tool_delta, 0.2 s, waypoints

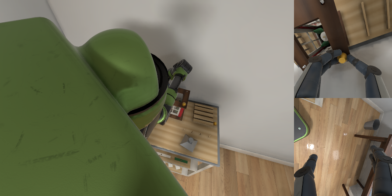R 405 887 -250, 43 90 2, 90 -43 3, 126, tips 0 -75 146, 12 74 147, -12 74 147. L 180 788 669, 3 100 -2, -73 4 69, 15, tips 0 17 144, 12 -12 146, -12 -18 146. Base. Head 68 55. Camera 998, 0 82 58, 100 0 0

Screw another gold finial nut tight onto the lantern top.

R500500500500501499500i500500500m500500500 L499500500500501500503t500501500i500497500m500497500 B500500500 E499500
